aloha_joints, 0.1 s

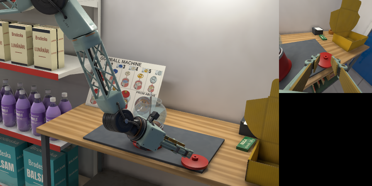R joints -19 75 82 -49 -42 -159, 1014 512 86, 49 70 -52, 81 -59 -2, 50. Torso joints 291. Camera 1446 -760 789, -42 84 -33, 89 46 4
[-0.326, 1.317, 1.431, -0.852, -0.732, -2.780, 0.29, 0.291]

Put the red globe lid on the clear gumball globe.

[-0.341, 1.326, 1.423, -0.788, -0.722, -2.820, 0.29, 0.291]
